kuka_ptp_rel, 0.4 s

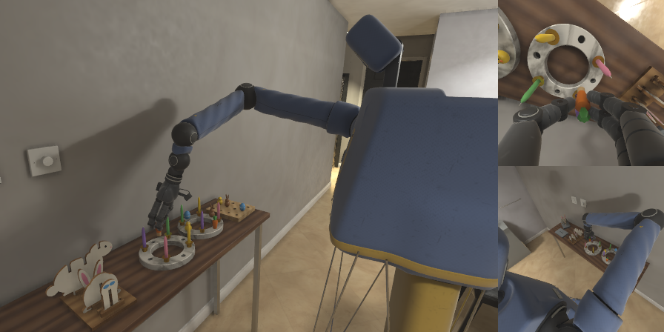R joints 102 9 -110 97 -62 -8 74, 798 159 156, 29 14 -95, -24 97 7, 17, tips 0 -20 177, 15 19 178, -15 20 178. Torso joints 748. Base. Camera 139 944 659, 34 -90 -26, -93 -36 3

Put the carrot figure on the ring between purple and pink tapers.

PTP_REL {A1 -3.47, A2 -4.34, A3 -1.64, A4 -5.60, A5 3.09, A6 -1.17, A7 -3.55}
GRIP(2.5)
